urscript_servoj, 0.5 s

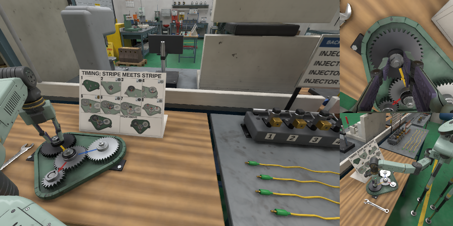R joints -88 105 88 53 79 100 -15, 550 568 76, 0 0 -100, 75 -66 0, 27. Torso joints 588. Base. Camera 242 20 485, 80 18 -57, 22 -98 0
servoj([-1.5345, 1.8321, 1.5374, 0.9302, 1.3768, 1.7535, -0.2668])
rq_move(198)
set_torso([0.588])
set_base([0.000, 0.000, 0.0000])

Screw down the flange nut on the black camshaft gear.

servoj([-1.5364, 1.8621, 1.5943, 0.9328, 1.3195, 1.7243, -1.4742])
